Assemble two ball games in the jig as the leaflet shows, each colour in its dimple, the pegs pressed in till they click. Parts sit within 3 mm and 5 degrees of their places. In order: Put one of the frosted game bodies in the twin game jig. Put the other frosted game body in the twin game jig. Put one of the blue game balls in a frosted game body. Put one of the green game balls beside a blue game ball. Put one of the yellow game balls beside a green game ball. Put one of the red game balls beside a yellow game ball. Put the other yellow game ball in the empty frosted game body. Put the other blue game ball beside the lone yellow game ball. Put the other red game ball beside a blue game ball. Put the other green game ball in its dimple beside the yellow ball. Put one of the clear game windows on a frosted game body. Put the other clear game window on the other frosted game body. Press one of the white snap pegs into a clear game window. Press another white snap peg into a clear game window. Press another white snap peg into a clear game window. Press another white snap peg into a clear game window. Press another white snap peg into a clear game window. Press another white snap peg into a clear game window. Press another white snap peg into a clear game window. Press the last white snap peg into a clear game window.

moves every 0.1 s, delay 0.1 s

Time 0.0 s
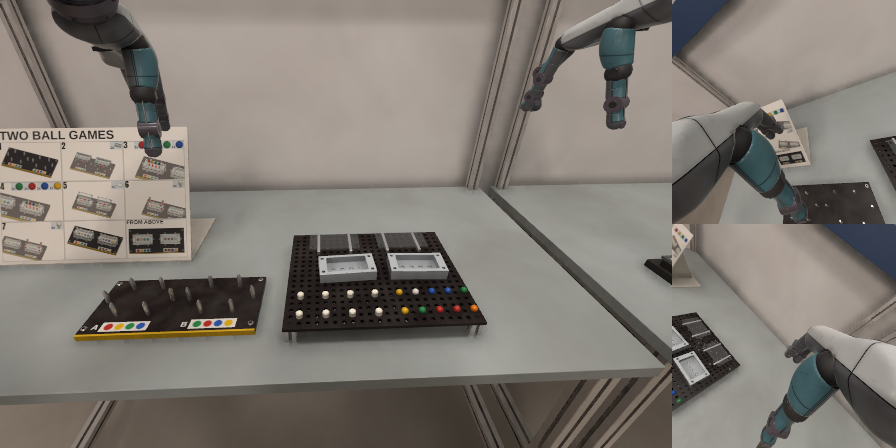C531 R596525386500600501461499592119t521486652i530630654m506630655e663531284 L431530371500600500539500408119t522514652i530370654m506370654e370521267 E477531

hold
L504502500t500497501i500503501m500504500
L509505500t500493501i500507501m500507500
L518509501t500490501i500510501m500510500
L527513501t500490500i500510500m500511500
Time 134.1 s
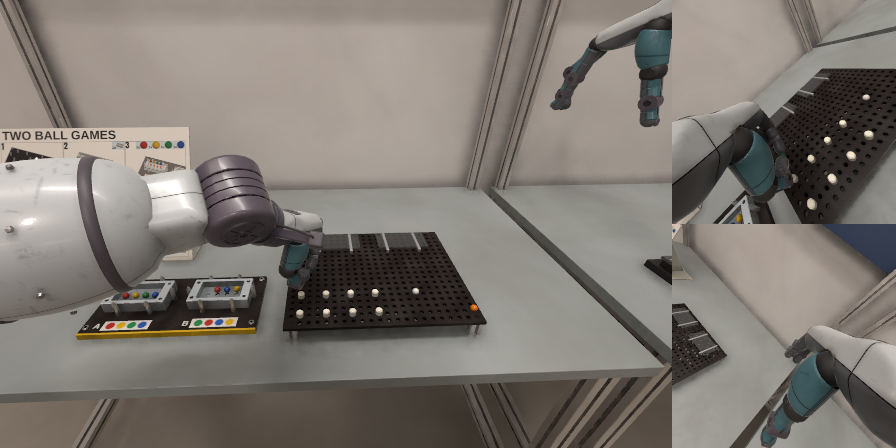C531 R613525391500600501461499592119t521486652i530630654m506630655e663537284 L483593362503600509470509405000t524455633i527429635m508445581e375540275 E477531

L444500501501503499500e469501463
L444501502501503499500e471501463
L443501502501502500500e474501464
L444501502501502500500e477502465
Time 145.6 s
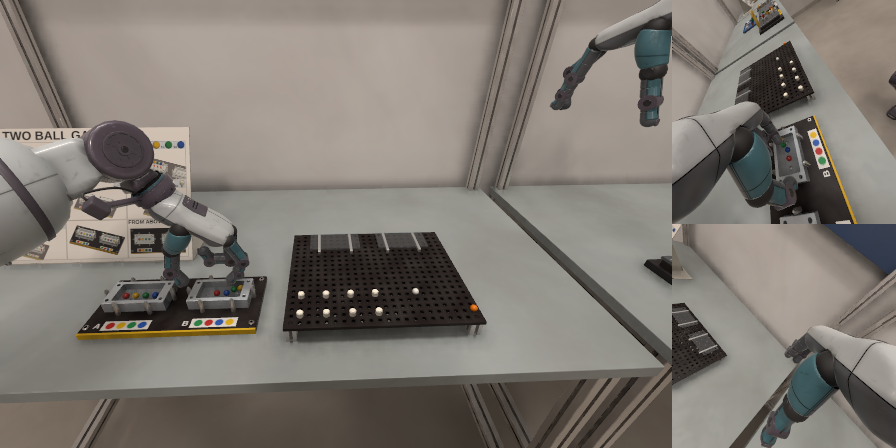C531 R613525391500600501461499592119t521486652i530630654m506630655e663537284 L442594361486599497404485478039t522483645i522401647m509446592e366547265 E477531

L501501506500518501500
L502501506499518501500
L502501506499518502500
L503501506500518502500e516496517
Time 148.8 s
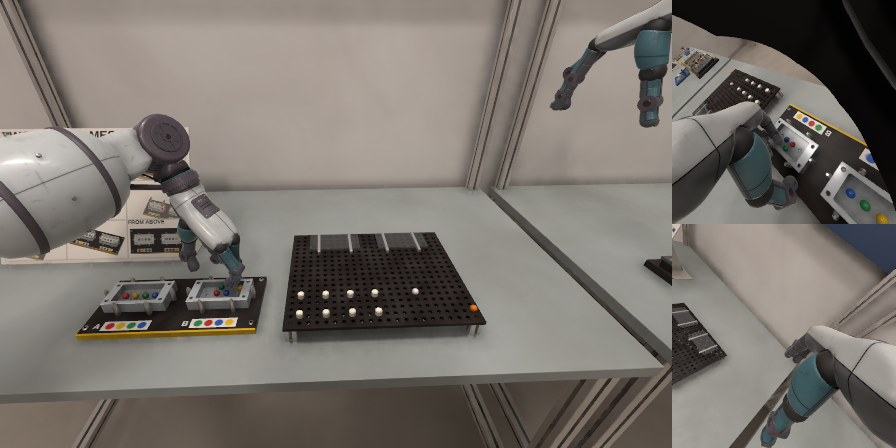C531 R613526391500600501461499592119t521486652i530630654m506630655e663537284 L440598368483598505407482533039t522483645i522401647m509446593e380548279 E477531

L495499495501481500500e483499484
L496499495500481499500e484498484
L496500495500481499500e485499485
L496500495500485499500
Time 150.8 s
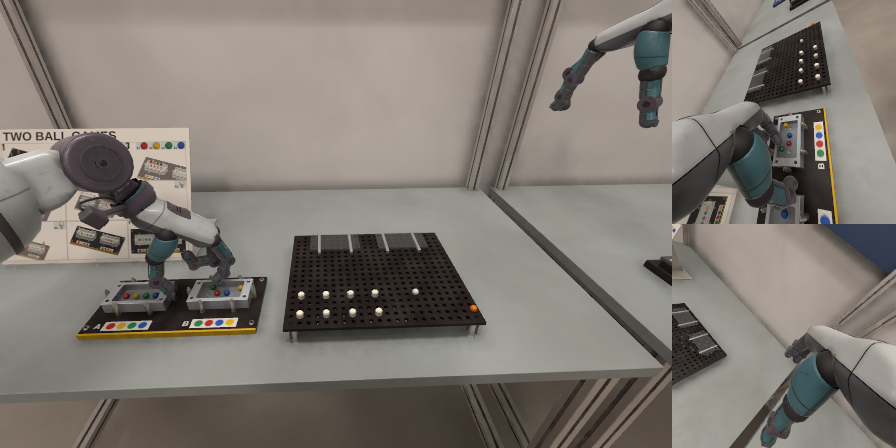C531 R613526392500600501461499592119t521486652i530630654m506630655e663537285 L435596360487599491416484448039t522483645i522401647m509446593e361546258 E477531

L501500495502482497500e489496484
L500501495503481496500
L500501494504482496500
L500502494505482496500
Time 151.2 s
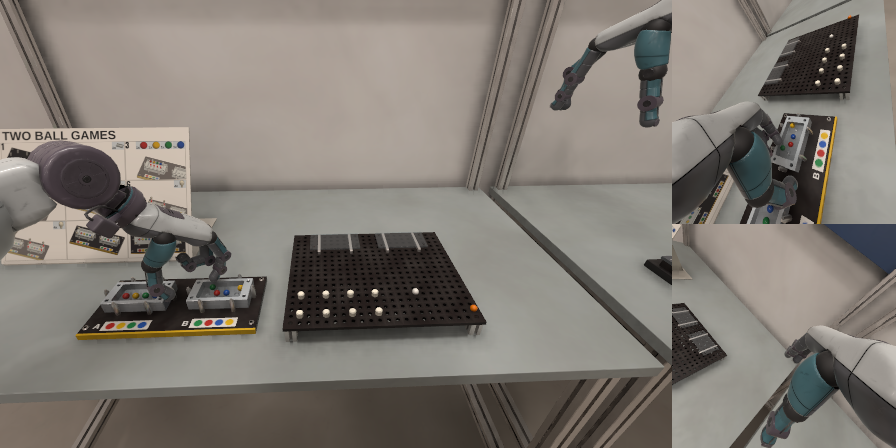C531 R613525391500600501461499592119t521486652i530630654m506630655e663537284 L435596358493599492432490427039t522483645i522401647m509446593e356544252 E477531

L501504495505482496500
L501506496505482497500e492501485
L502507496505483498500e493501487
L503506497504488498500e496502492
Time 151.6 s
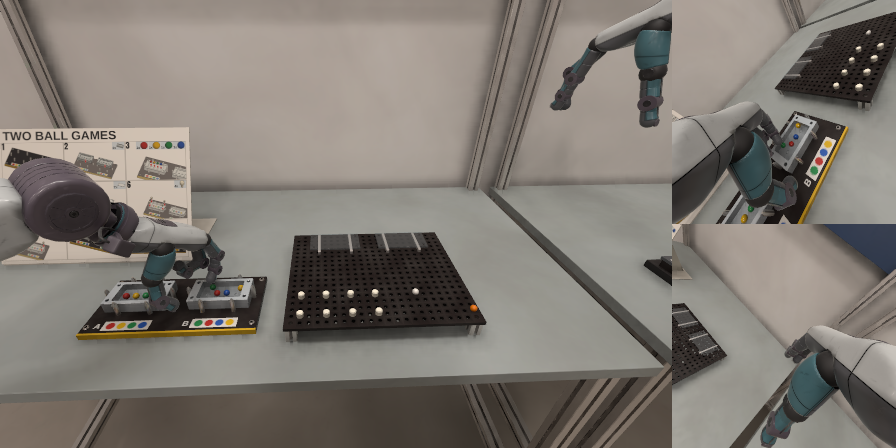C531 R613525391500600501461499592119t521486652i530630654m506630655e663537284 L436598356500600498453498412039t522483645i522401647m509446593e353545245 E477531

L502505497502494499500
L500502497
L499501496
L498501496
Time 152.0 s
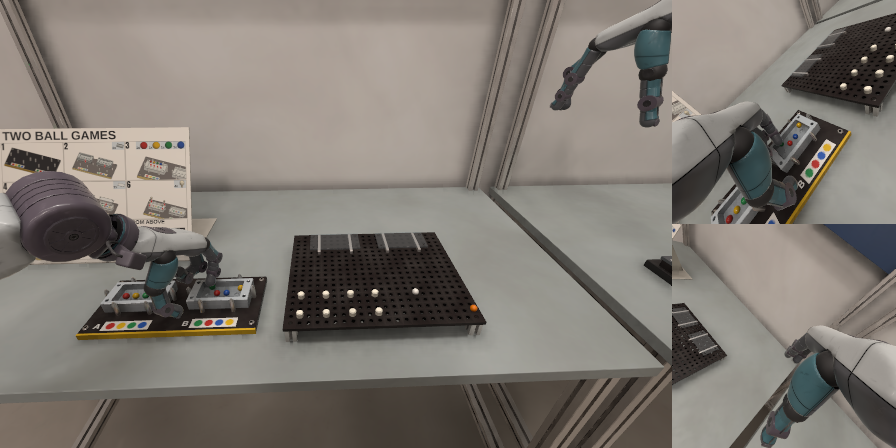C531 R613525391500600501461499592119t521486652i530630654m506630655e663537284 L436599355501600501461501408039t522483645i522401647m509446593e351546242 E477531

L498500496
L498498496
L500497497
L506496500
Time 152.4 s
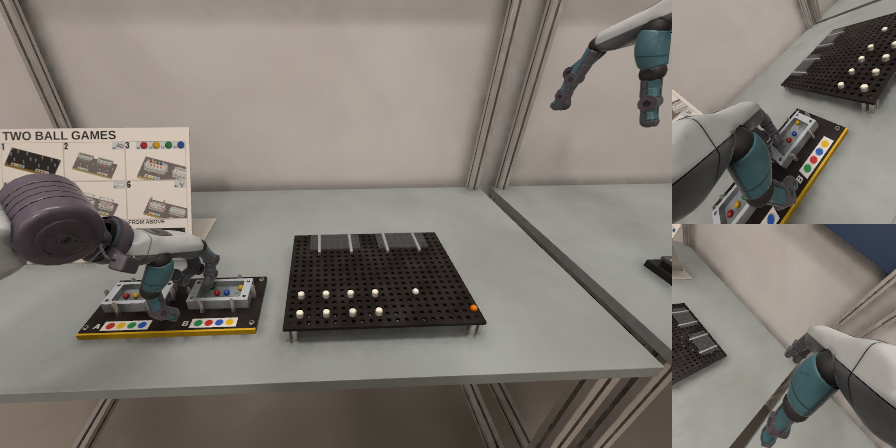C531 R613525391500600501461499592119t521486652i530630654m506630655e663537284 L435598353501600501461501408039t522483645i522401647m509446593e350546241 E477531

L514497502
L522498503
L527500503
L526500503e510497518
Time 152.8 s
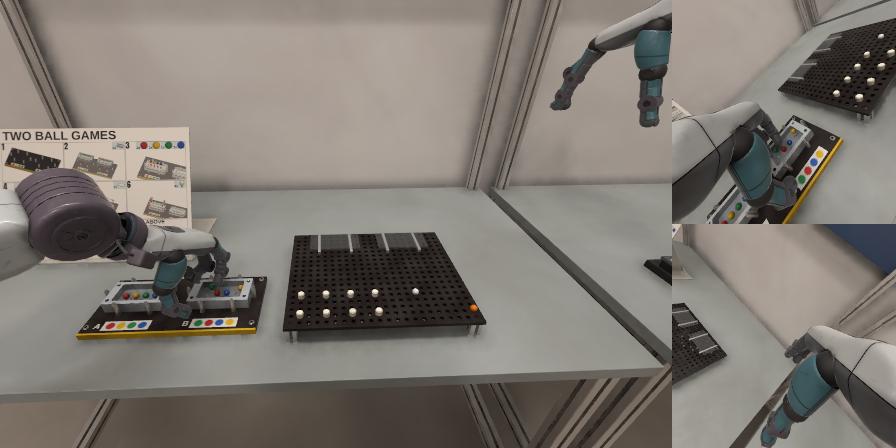C531 R613525391500600501461499592119t521486652i530630654m506630655e663537284 L442598354501600501461501408039t522483645i522401647m509446593e352546244 E477531

L522501502
L513502502
L505505500
L498504499
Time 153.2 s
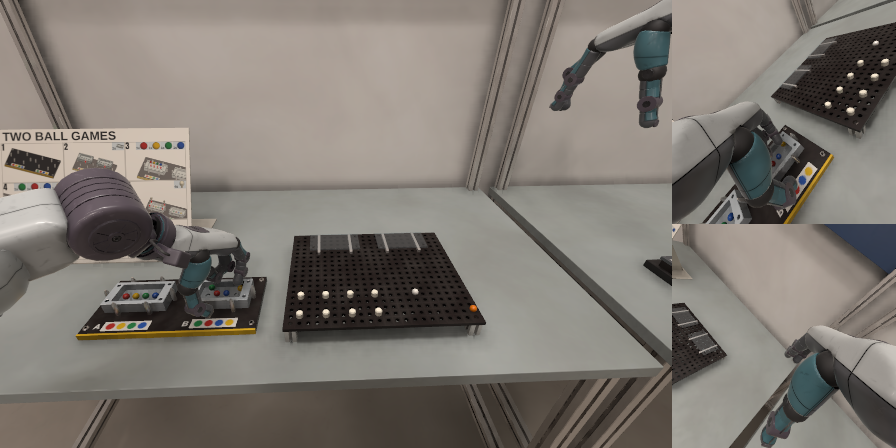C531 R613526392500600501461499592119t521486652i530630654m506630655e663537284 L449599355501600500461501408039t522483645i522401647m509446593e355546250 E477531

L496502499
L495500499
L495500499
L496499498
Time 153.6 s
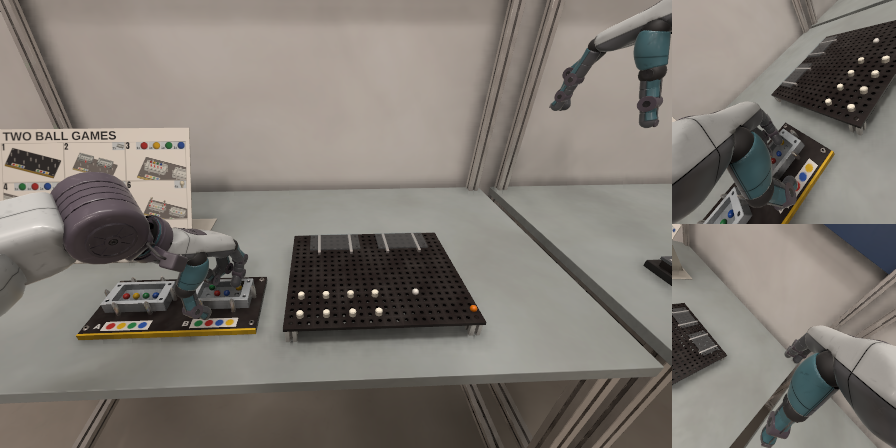C531 R613526392500600501461499592119t521486652i530630654m506630655e663537285 L448599354501600501461501408039t522483645i522401647m509446593e355546249 E477531

L497497499500499500500
L501495502500497500500
L504494504500495500500
L504496503500496500500
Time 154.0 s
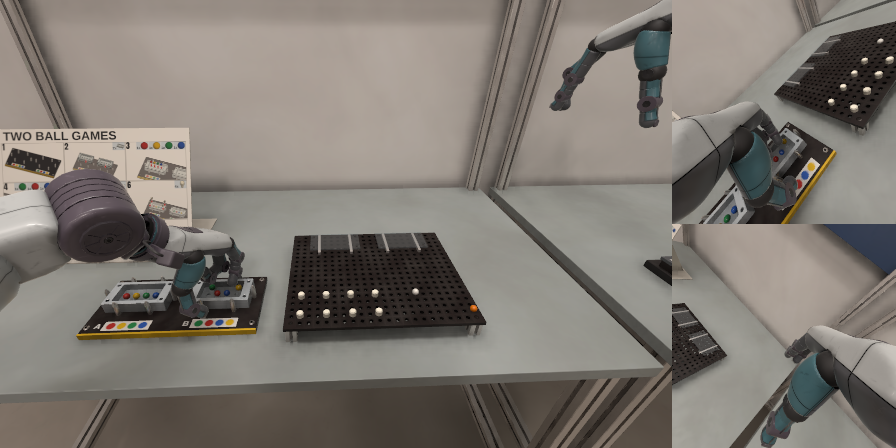C531 R613526392500600501461499592119t521486652i530630654m506630655e663537285 L448598355501600501463501407039t522483645i522401647m509446593e355546248 E477531

hold
hold
hold
L505500503500493501500
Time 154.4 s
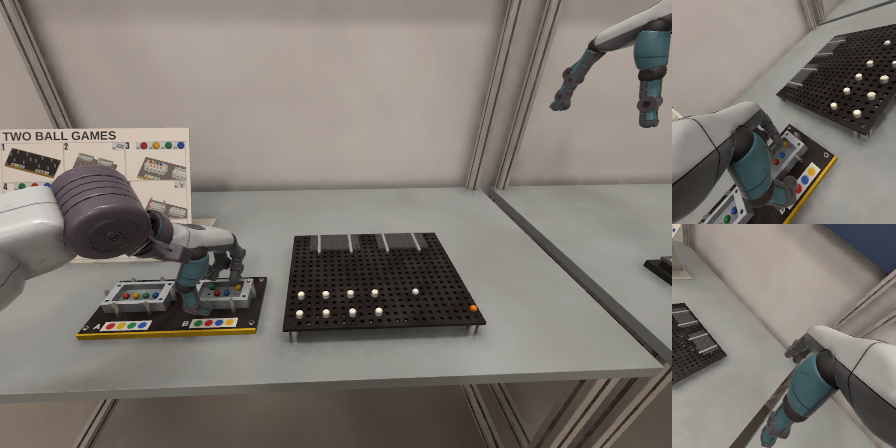C531 R613526392500600501461499592119t521486652i530630654m506630655e663537285 L448597355501600501466501406039t522483645i522401647m509446593e355545250 E477531

L509500505499487501500e509495515
L509501504499490501500
L504503502500496501500
L500504500
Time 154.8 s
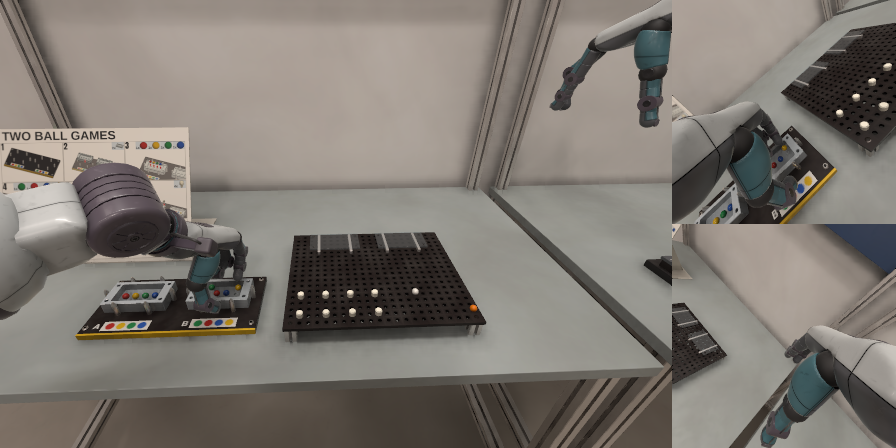C531 R613526391500600501461499592119t521486652i530630654m506630655e662537284 L451597356500600500478500402039t522483645i522401647m509446593e357544253 E477531

L499504498
L499502498
L500502497
L500501496
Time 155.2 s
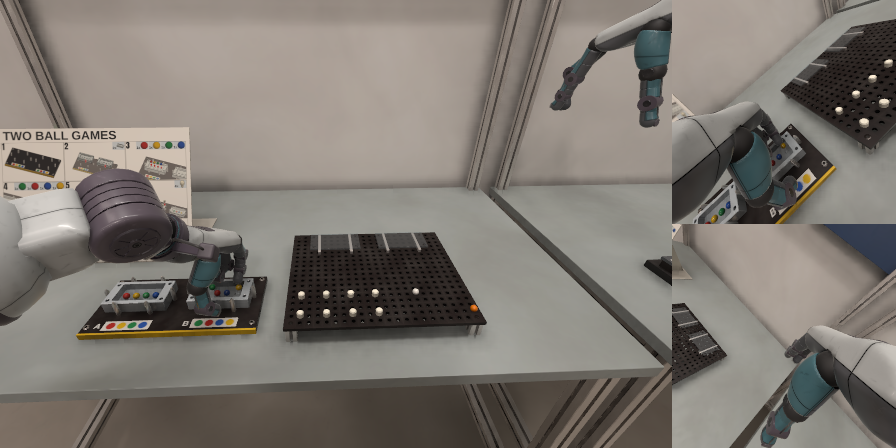C531 R613525391500600501461499592119t521486652i530630654m506630655e663537284 L451599356500600500478500402039t522483645i522401647m509446593e358545254 E477531

L499501495
L499500495
L499500495
L500497498
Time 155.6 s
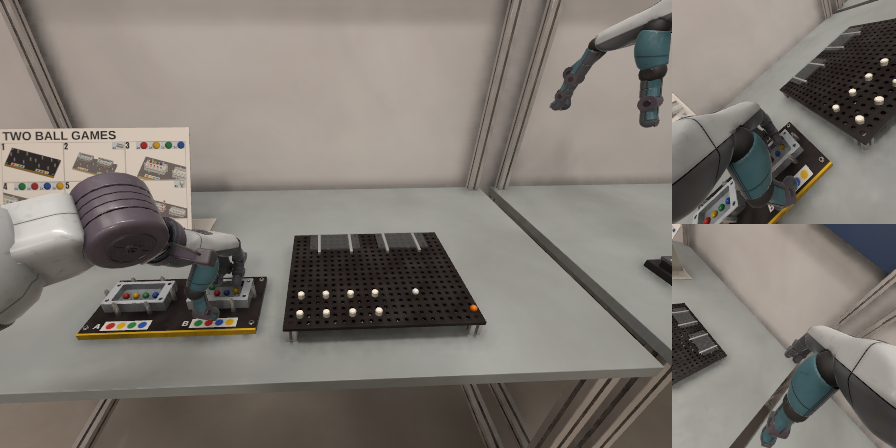C531 R613525391500600501461499592119t521486652i530630654m506630655e663537284 L450599354500600500478500402039t522483645i522401647m509446593e357545252 E477531

L498495501
L488494504
L476495505
L472497505e491496485
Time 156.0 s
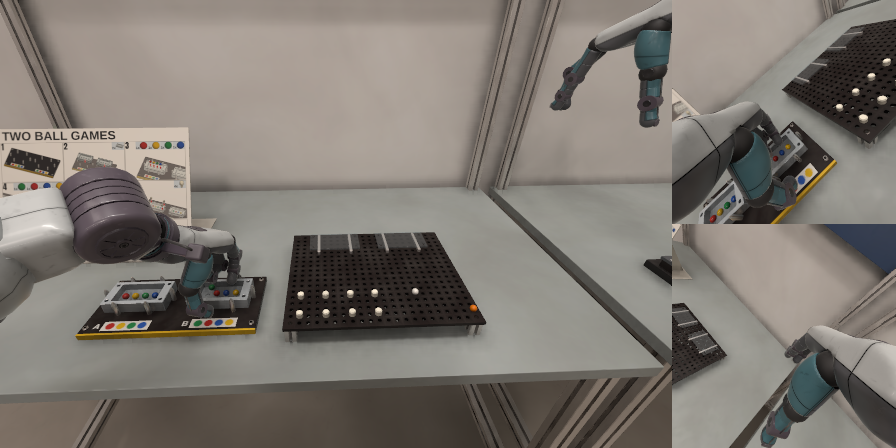C531 R613526391500600501461499592119t521486652i530630654m506630655e662537284 L447597354499600500478500402039t522483645i522401647m509446593e356545251 E477531

L474500504
L483502502
L492503501
hold
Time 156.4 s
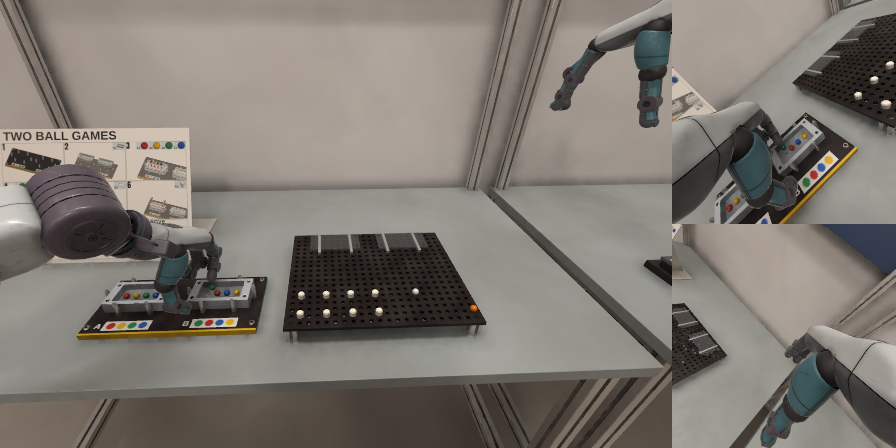C531 R613526392500600501461499592119t521486652i530630654m506630655e663537285 L438597356500600500478500402039t522483645i522401647m509446593e353544246 E477531

L499500500
hold
hold
L500502500500501500500
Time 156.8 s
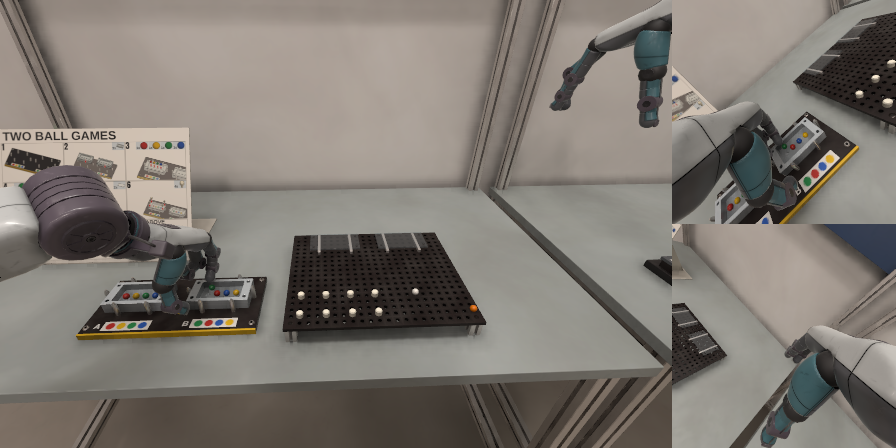C531 R613526392500600501461499592119t521486652i530630654m506630655e663537285 L438597356500600500478500402039t522483645i522401647m509446593e353544245 E477531

L499504499500503499500
L499505499
L499503499
L500502498
